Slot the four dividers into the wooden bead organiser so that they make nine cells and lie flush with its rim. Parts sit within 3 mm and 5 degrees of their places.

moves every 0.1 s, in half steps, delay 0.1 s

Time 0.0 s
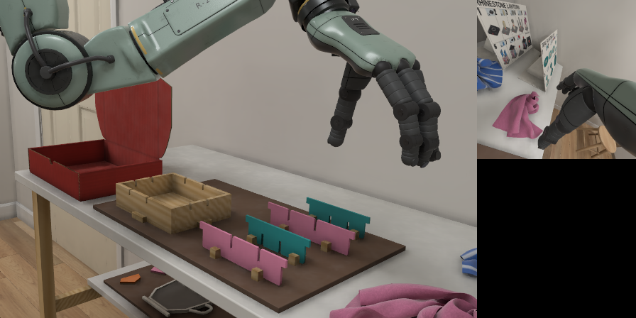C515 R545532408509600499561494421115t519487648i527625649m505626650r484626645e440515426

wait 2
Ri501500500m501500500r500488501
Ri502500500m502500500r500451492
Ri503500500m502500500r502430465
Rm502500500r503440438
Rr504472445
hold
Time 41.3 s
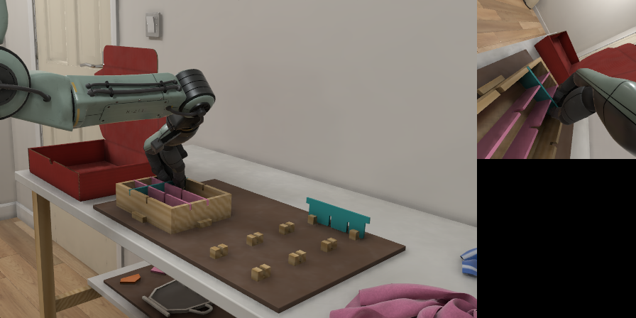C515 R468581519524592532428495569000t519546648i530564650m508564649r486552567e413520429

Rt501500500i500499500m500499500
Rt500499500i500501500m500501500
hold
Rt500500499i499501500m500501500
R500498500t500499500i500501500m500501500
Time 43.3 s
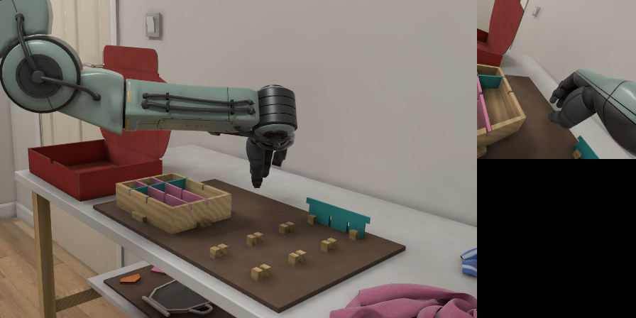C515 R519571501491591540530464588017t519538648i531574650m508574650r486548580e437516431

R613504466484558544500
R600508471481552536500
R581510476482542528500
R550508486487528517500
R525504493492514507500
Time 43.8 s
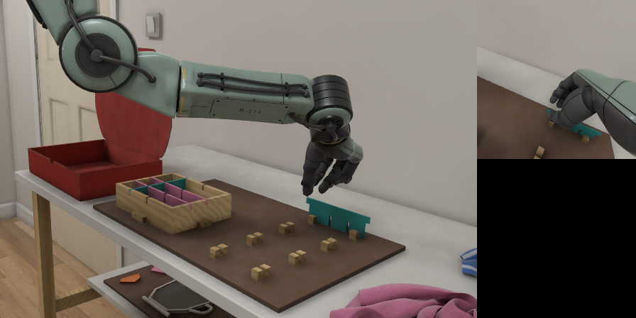C515 R542573493476590536572492569017t519538648i531574650m508574650r486548580e454509433

R508502499
R501500502497502499500
hold
hold
hold
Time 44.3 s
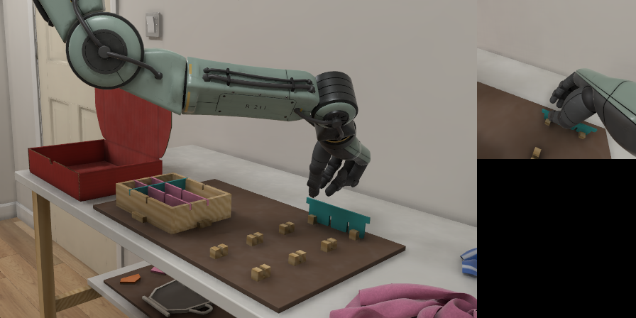C515 R543573493477591534574493567017t519538648i531574650m508574650r486548580e455508433

R500506500
R499514498498500501500
R499522498
R500528500
R500528500
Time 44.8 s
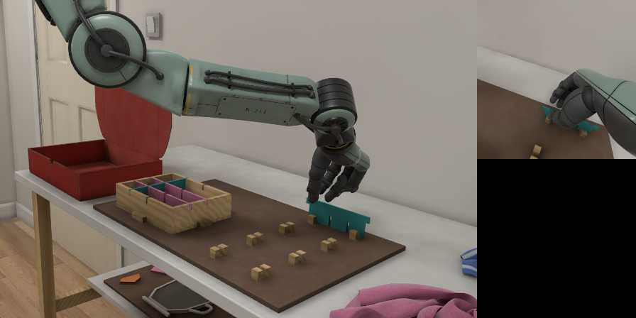C515 R543578493476591534574494567017t519538648i531574650m508574650r486548580e456508434

R499524498t500501500i500498500m500498500
R499516498499500498500t500505500i500495500m500495500
R500508500m500495500
Rt500504500i500495500m500495500
Rt500504500i500495500m500495500
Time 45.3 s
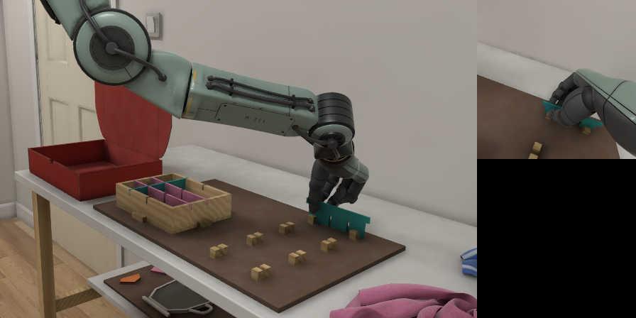C515 R543582492477591533573494568007t519543648i531569650m508569650r486548580e457507434

Rt500504500i500495500m500495500
Rt500504500i500494500m500495500
Rt500501500i500499500m500499500
Rt501507497i499497498m500497498r500500499
R498494501t502515494i498494497m499494496r500500496
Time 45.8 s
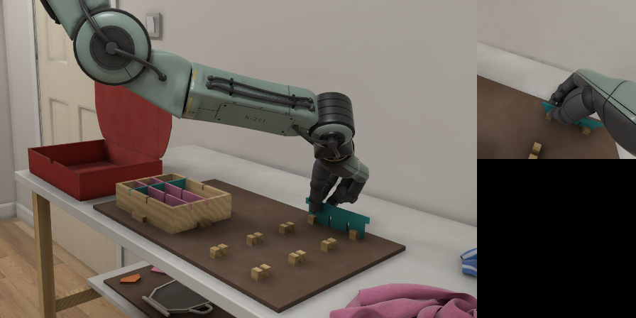C515 R543581492477591533574494568001t519545649i531565650m508565650r486548579e457507434

R498482501t502519493i498492496m499492495
R500462500t502517494r500500496
R497444499t502517494i498491497m500492496r500500497
R496438499500502500500r500500497
R488444502500508500500r500501497
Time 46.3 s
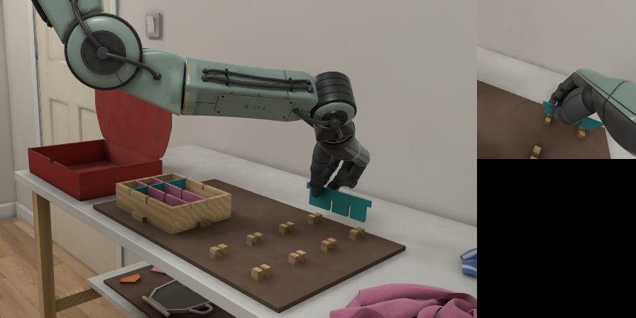C515 R543570492478592533574494567000t519547648i531564650m509565649r486548573e453509433

R470464506501518502500r500501497
R455484510501530502500
R441496512500538500500r500501497
R434500513500542500500
R434502513500542500500
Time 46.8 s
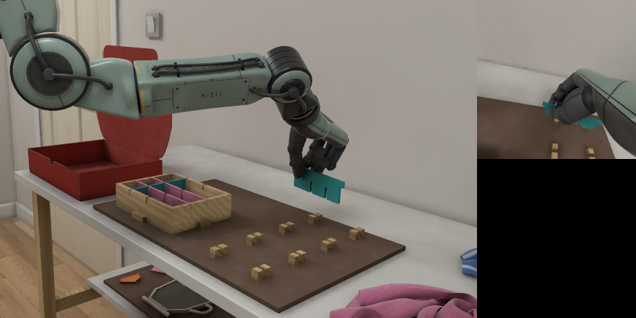C515 R531565495488592538590494542000t519547648i531564650m509565649r486550569e430518431

R437502514500542500500r500501498
R443502512500538500500
R447500512500536500500
R451500511502534499500
R451502511503532501500
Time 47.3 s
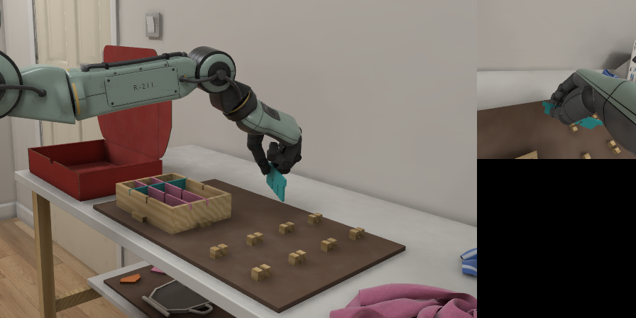C515 R516565498503591540600494507000t519547648i531564650m509565649r486551567e410520425

R451502511501532502500
R451500511500532500500
R451500511500532500500
R449502512501534502500
R445502513501536502500
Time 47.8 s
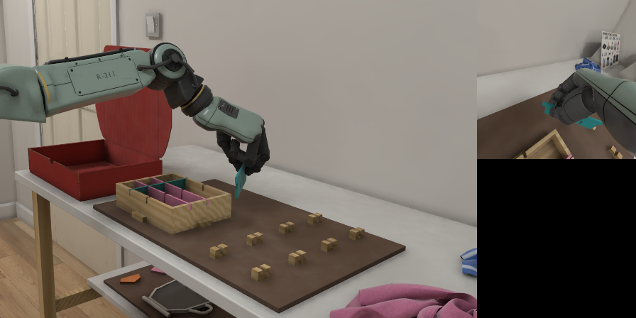C515 R502565501516591538597494476000t519547648i531564650m509565649r486551567e404520420

R441502514498540501500
R436504516498544501500
R432506518501546502500
R432510518501546502500
R436514518499544503500
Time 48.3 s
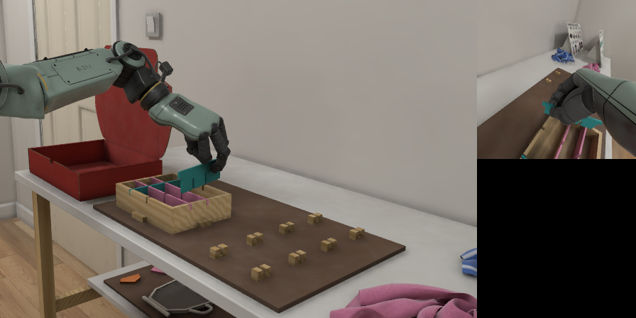C515 R485566505531590529578493438000t519547648i531564650m509565649r486551567e408520425

R455512512497530503500
R477508506499516504500
R491504503499508504500
hold
hold
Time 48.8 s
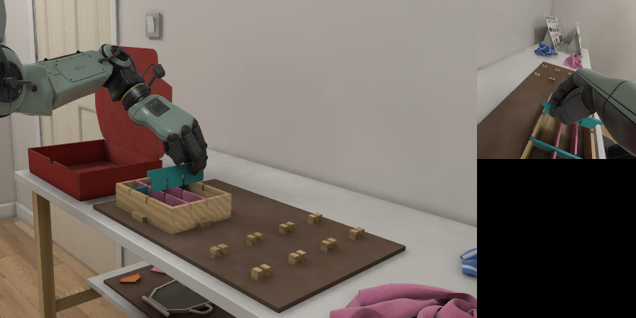C515 R479568507535591523567493426000t519547648i531564650m509565649r486551567e410520431

R500500500
hold
hold
hold
R500504500500502500500
R501508502502506499500
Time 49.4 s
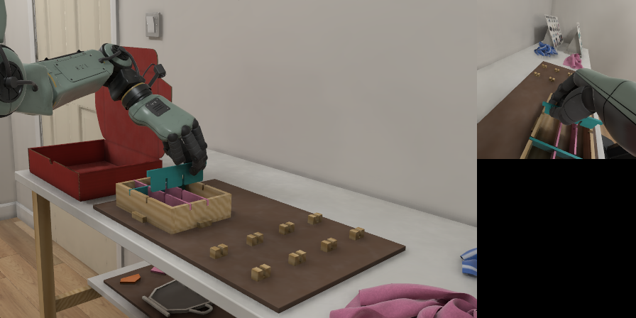C515 R479568507534591523567493426000t519547648i531564650m509565649r486551567e410520432

R501508502502506499500
R500510500
R499510498
R499510498
R500510500
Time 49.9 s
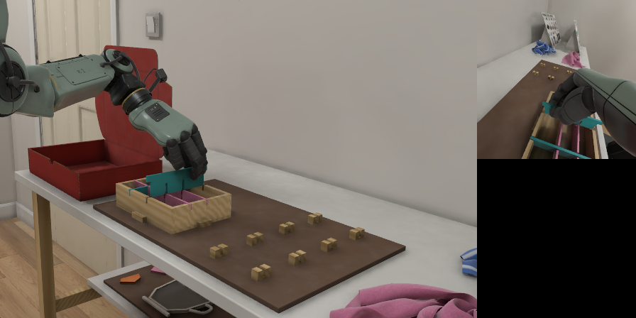C515 R479571507535591523565494424000t519547648i531564650m509565649r486551567e410520432

R500510500
R500510500
R500510500
R500510500
R500510500
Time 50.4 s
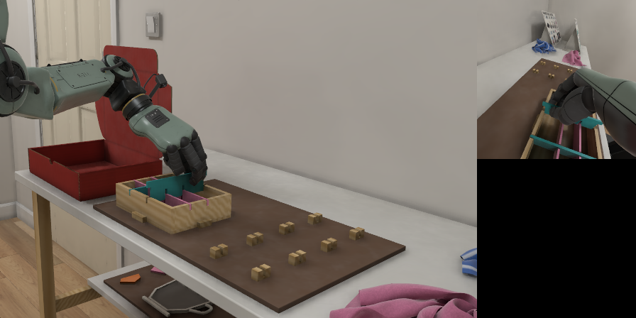C515 R479573507535591523565494424000t519547648i531564650m509565649r486551567e410520433

R500510500
R500510500
R500510500
R500510500
R498510501
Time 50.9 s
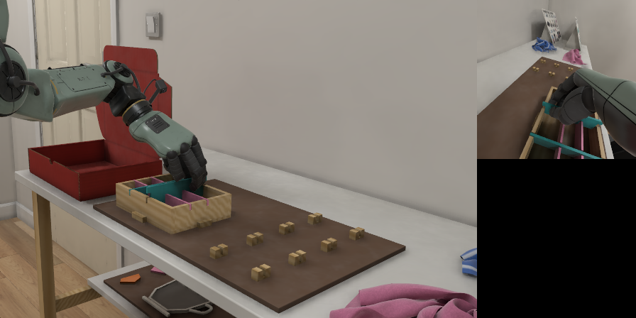C515 R479576507535591523565494424000t519547648i531564650m509565649r486551567e410520433

R498510501
R500510500
R500510500
R499510498
R499510498
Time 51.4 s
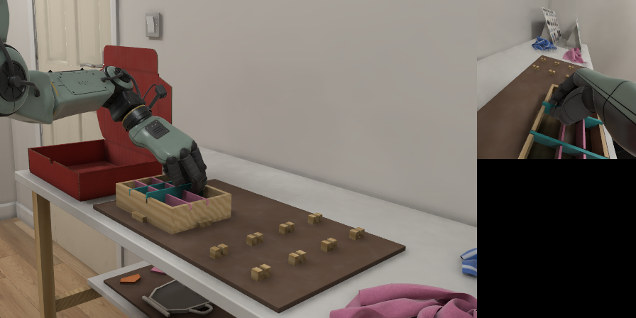C515 R479579507535591523565494424000t519547648i531564650m509565649r486551567e410520433

R500510500
R500510500
hold
hold
R500500500t502513496i498493497m499493497
R500498500t501505499i499497499m499497499
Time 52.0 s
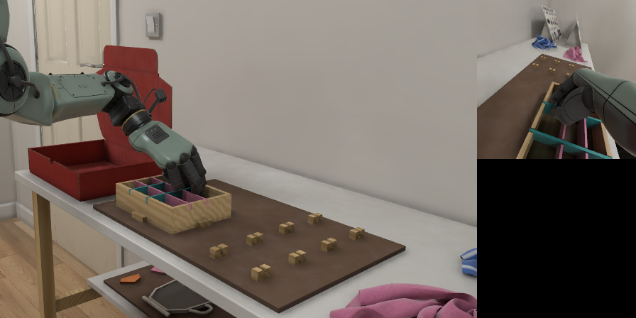C515 R479581507535591523565494424000t520547648i531564650m509565649r486551567e411520433

Rt500499500i500501500m500501500
hold
Ri500501500
R500498500t500500499i500501500m500501500
R500492500t500498500i500503500m500503500
R500480500t500495500i500504500m500505500
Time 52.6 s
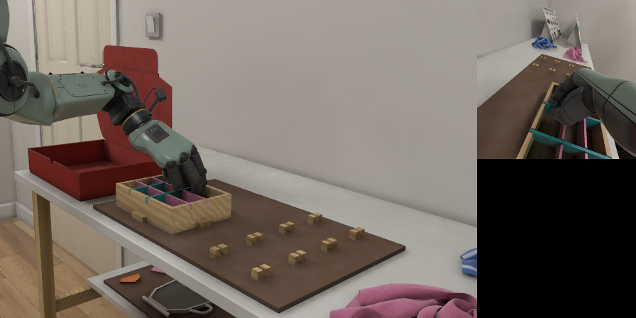C515 R479580507535591523565494424003t519544648i531567650m509567650r486551567e411520433

R500458500t500496500r500500501
R497436497t500498500m500502500r500498506
R489424487t500496501i500505500m500504500r500499506
R479420476t500493501i500508500m500507500r500499506
R470426464t500490501i500510500m499510500r500499507
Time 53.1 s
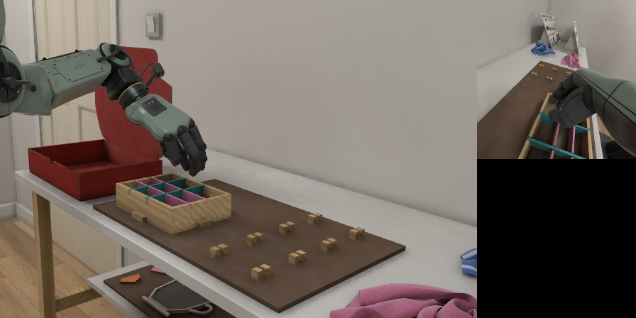C515 R476563504535591523565494424018t519538649i531574650m509574650r486550573e409520429

R467438461t500489500i500511500m499511500
R477460470t500489500i500511500m500511500r500499504
R486482484t500493500m500507500
R494496494r500500501
hold
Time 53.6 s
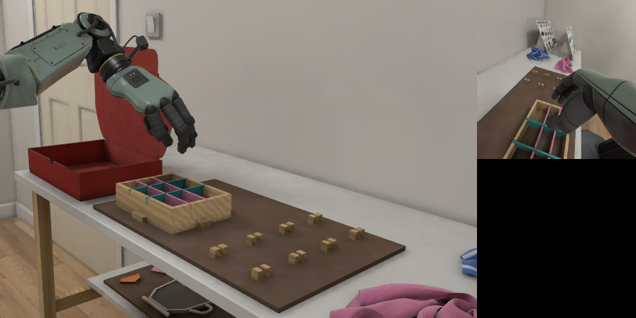C515 R470553497535591523565494424045t519524649i531588650m508588650r486548579e407520423

hold
hold
hold
hold
hold
hold
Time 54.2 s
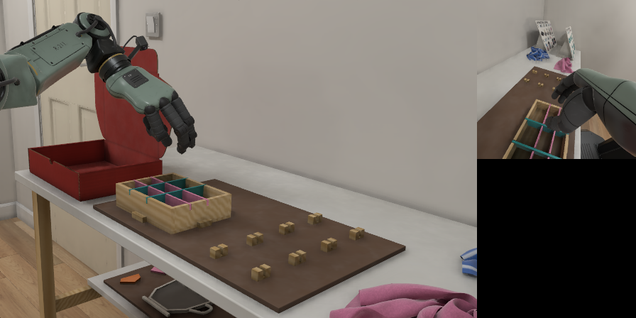C515 R470553497535591523565494424045t519524649i531588650m508588650r486548580e407520423

hold
hold
hold
hold
hold
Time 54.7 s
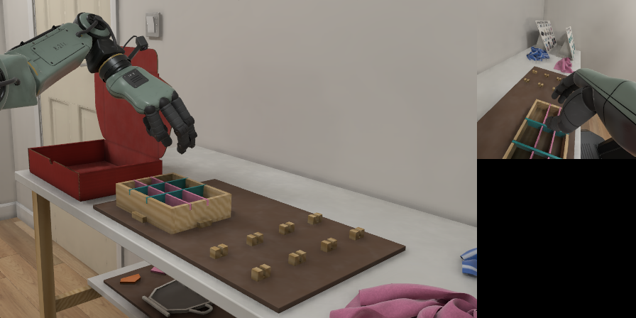C515 R470553497535591523565494424045t519524649i531588650m508588650r486548580e407520423

done
